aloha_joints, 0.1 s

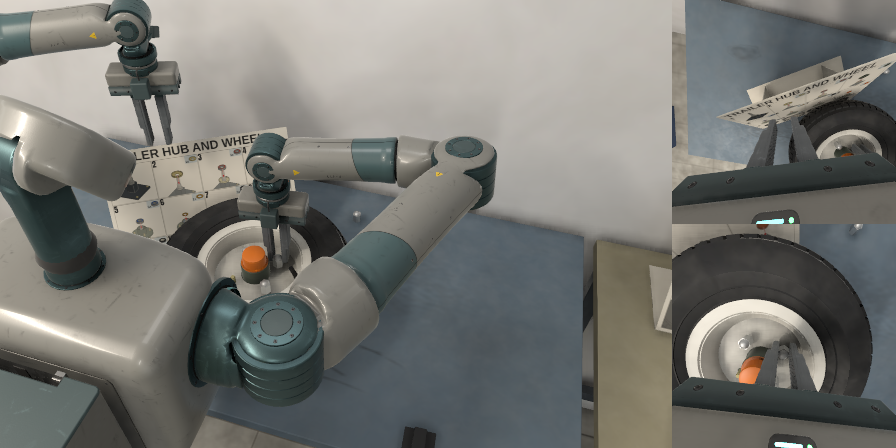R joints 90 27 -98 124 -94 83 -91, 462 -71 156, 0 0 -100, 14 -99 0, 18. L joints 105 44 -92 110 -77 95 -94, 560 220 322, 0 0 -100, 34 -94 0, 27. Torso joints 747. Base. Camera -279 -412 1086, 67 20 -72, 29 -96 1
[1.838, 0.764, -1.600, 1.915, -1.343, 1.653, -1.635, 0.21, 1.579, 0.473, -1.718, 2.163, -1.649, 1.450, -1.584, 0.14, 0.747, 0.000, 0.000, 0.000]

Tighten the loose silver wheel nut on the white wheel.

[1.838, 0.765, -1.600, 1.915, -1.343, 1.653, -1.635, 0.21, 1.565, 0.488, -1.702, 2.171, -1.653, 1.465, -0.997, 0.00, 0.747, 0.000, 0.000, 0.000]
